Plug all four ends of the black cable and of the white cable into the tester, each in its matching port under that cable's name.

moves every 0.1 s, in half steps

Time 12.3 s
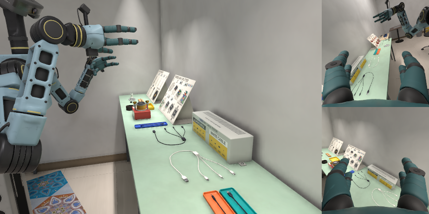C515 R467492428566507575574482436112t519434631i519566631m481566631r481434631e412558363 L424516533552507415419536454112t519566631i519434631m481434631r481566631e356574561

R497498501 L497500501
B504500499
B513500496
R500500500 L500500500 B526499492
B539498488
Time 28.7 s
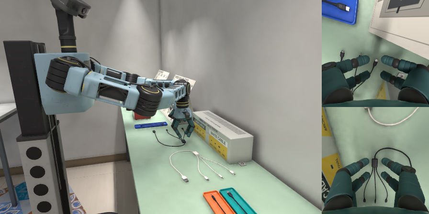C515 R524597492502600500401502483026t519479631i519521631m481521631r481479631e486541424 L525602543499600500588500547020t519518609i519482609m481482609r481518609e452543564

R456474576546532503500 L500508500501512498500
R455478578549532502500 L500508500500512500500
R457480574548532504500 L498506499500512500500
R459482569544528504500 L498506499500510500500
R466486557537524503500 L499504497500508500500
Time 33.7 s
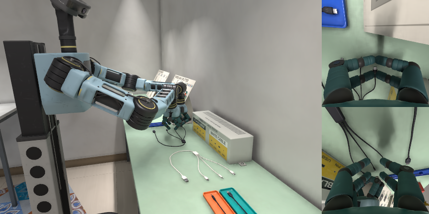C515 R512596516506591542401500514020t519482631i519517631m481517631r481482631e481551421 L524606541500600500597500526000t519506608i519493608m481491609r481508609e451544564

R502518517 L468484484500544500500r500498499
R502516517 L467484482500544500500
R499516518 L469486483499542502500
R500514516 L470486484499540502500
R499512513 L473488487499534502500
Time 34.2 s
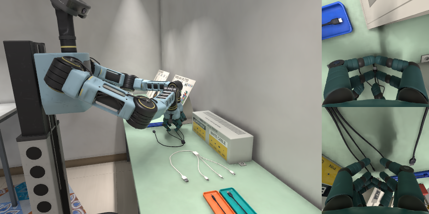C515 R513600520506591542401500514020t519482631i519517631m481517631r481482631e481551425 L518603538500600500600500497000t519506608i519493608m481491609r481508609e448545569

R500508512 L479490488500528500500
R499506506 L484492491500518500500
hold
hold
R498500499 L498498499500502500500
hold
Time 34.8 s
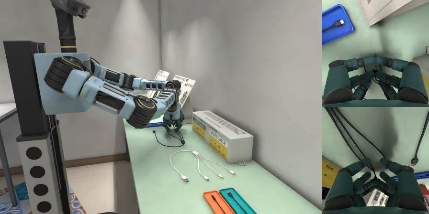C515 R513601521506591542401500514019t519482631i519517631m481517631r481482631e480552427 L515602536500600500599500486000t519506608i519493608m481491609r481508609e447545571

hold
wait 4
R500500504
R501500510500498500500
R500500512
R499500511
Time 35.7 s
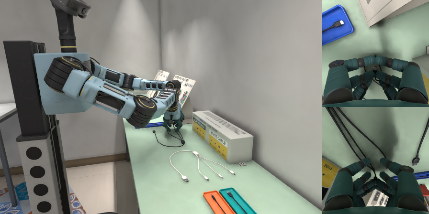C515 R513601522505591542401500513019t519482631i519517631m481517631r481482631e480551429 L516602537500600500599500486000t519506608i519493608m481491609r481508609e447545571

R499500506
hold
hold
hold
Rm500492500r500508500
Rm500485495r500515495
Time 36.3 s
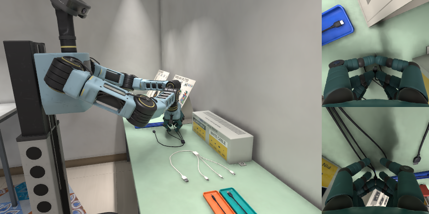C515 R514602523505591542401500513019t519482631i519517631m481514631r481485631e480551430 L516602537500600500599500486000t519506608i519493608m481491609r481508609e447545571

Rm500485494r500515494
Rm500487494r500514494
Rm500486493r500514493
Rm500486493r500514493
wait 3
Lt500501500i500500499m500501499r500499499
Lt500505501i500495501m500497500r500503500
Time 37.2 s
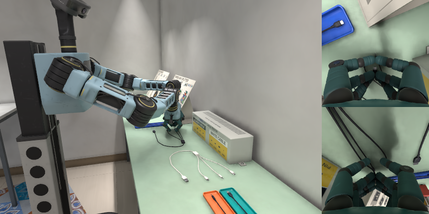C515 R514602523505591542401500513019t519482631i519517631m481508629r481492629e480551430 L516602537500600500599500486000t519507608i519492608m481491609r481508609e447545571

Lt500510501i500491501m500493500r500508500
Lt500510501i500490501m500491501r500510501
Lm500493500
Lr500504500
hold
hold
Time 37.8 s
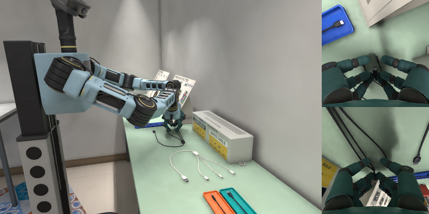C515 R514602523505591542401500513019t519482631i519517631m481508629r481492629e480551430 L516602537500600500599500486020t519518609i519482609m481482609r481518609e447545571

L497492501
L500480504
L499470513500494500500
L497464521500484500500
R498496492500506500500 L495480525500472500500
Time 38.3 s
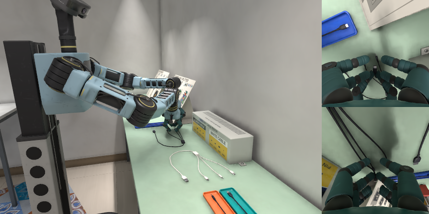C515 R514602523505591542401500513019t519482631i519517631m481508629r481492629e480551430 L516598539500600500600500490020t519518609i519482609m481482609r481518609e447543572

R499492481500518500500 L494512524500462500500
R500486463499534502500 L493536517499462502500
R502482446498548503500 L493542512500468500500
R504480436496560503500 L496532507500478500500
R506478432496564503500
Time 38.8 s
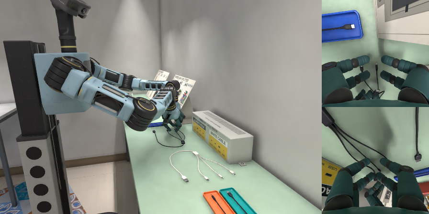C515 R514599515515591538408499540019t519482631i519517631m481508629r481492629e480552423 L515603542500600500599500512020t519518609i519482609m481482609r481518609e445545573

R507476433495568504500
R511476435495568504500
R520484435495568504500
R533494436495568504500
R548502435495568504500
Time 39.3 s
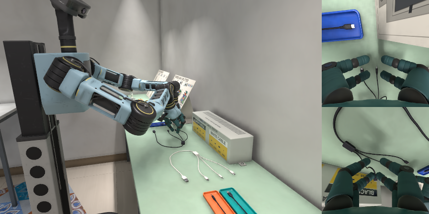C515 R519596502528593525436498577020t519482631i519517631m481508629r481492629e480553416 L515604542500600500599500513020t519518609i519482609m481482609r481518609e444546573

R556506435495568504500
R559508439496566503500
R560510446496562503500
R555514459497550501500
R548522476
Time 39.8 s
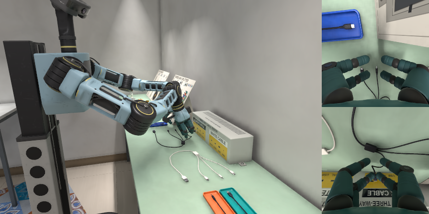C515 R530598491533594511471499596020t519482631i519517631m481508629r481492629e480553416 L515604542500600500599500513020t519518609i519482609m481482609r481518609e444546573

R535520490498514499500
R521514496
hold
hold
hold
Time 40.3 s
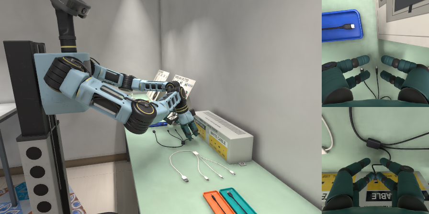C515 R535600490533594508477500597020t519482631i519517631m481508629r481492629e480553418 L515604542500600500599500513020t519518609i519482609m481482609r481518609e444546573

hold
hold
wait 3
R501498503501500503500 L499498493500498500500
R504498505 L502498488500496500500
R508498507 L504498480500492500500
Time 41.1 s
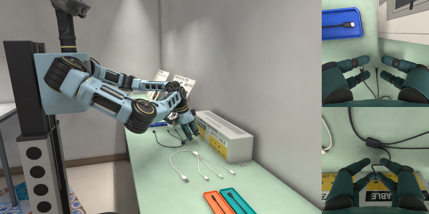C515 R535600490533594508477499597020t519482631i519517631m481508629r481492629e480553418 L515604542500600500599500514020t519518609i519482609m481482609r481518609e445546572

R509500505499502502500 L505498475500490500500
L504498477
L503498483500494500500
R500498500 L501498489
hold
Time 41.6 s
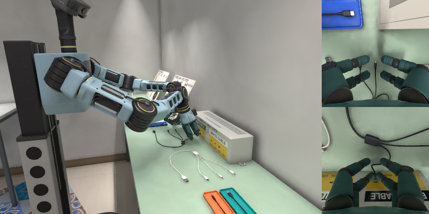C515 R536601491532594508478500598020t519482631i519517631m481508629r481492629e481552420 L516604538500600500598500519020t519518609i519482609m481482609r481518609e447546570

hold
hold
L498500499
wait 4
R501498498
R503498499
R504498500
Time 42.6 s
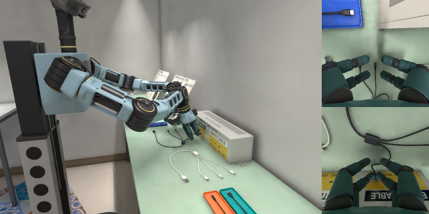C515 R537601491532594508478500598020t519482631i519517631m481508629r481492629e481552420 L516604538500600500598500519020t519518609i519482609m481482609r481518609e447546570

R506498501
R509498500
R510500499
R510500499
R512500500
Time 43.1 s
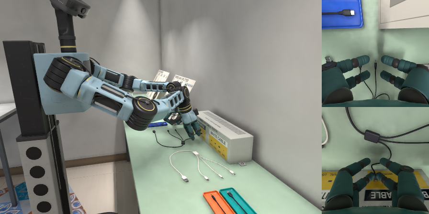C515 R538601491532595508478500597020t519482631i519517631m481508629r481492629e481551422 L516604538500600500598500519020t519518609i519482609m481482609r481518609e447546570

R513500501
R515500502
R515500502
hold
hold
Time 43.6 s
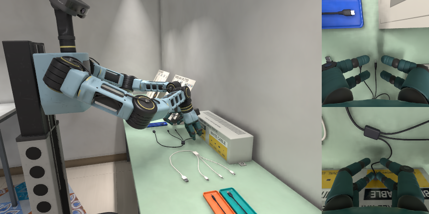C515 R540601492532595508478500597020t519482631i519517631m481508629r481492629e481551423 L516604538500600500598500519020t519518609i519482609m481482609r481518609e447546570

hold
hold
R503498499
R498498499
R496498500
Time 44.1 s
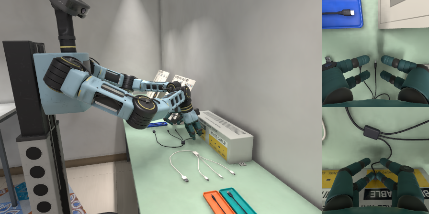C515 R540600492532594508478500597020t519482631i519517631m481508629r481492629e481551423 L516604538500600500598500519020t519518609i519482609m481482609r481518609e447546570

R494498499
hold
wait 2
R497498498
hold
Rt500498500i500503500m500515503r500486503
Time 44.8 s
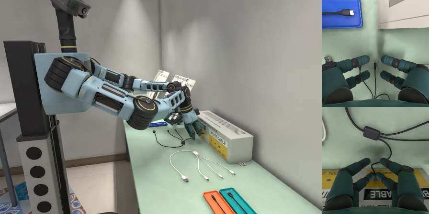C515 R539600492532594508478500598020t519482631i519518631m481508629r481491629e481551422 L516604538500600500598500519020t519518609i519482609m481482609r481518609e447546570

Rm500517503r500483503
Rm500518503r500482503
Rm500506501r500494501
R497492498m500499500r500501500
R495478497500498500500
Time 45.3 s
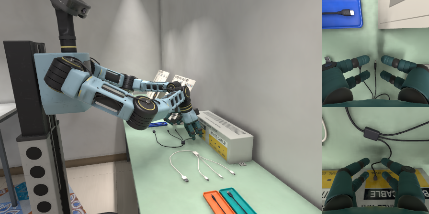C515 R539600492532594508478500597024t519480631i519520631m481522632r481477632e481551422 L516604538500600500598500519020t519518609i519482609m481482609r481518609e447546570

R492464493501488498500
R492460486500472500500
R492460477500456500500r500501500 L498508499
R493464476500446500500 L498528499
R495468476500448500500 L498542499
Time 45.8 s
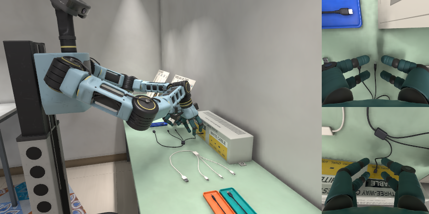C515 R538593489530594515455500590024t519480631i519520631m481521631r481479631e482549416 L516606538500600500598500519020t519518609i519482609m481482609r481518609e447546569

R496474482500458500500 L498542499
R498482487500470500500 L497530498
L496516500
hold
hold
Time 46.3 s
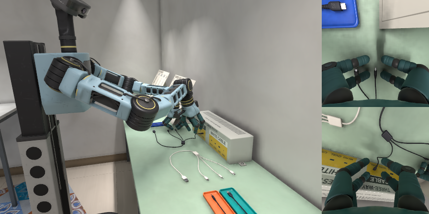C515 R538590487527594520441500581024t519480631i519520631m481521631r481479631e483548411 L516611538500600500598500519020t519518609i519482609m481482609r481518609e446548568

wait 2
Rt500503499i500497499m500495499r500505499 Lt500495500i500505500m500505500r500495500
Rt500507498i500490497m500489497r500511497
Rt500503499i500496499m500495498r500505498 Lt500495500i500505500m500505500r500495500
Rt500506499i500491498m500491497r500509497 Lt500495500i500505500m500505500r500495500
Rt500497501i500503501m500504501r500496501 Lt500495500i500505500m500505500r500495500
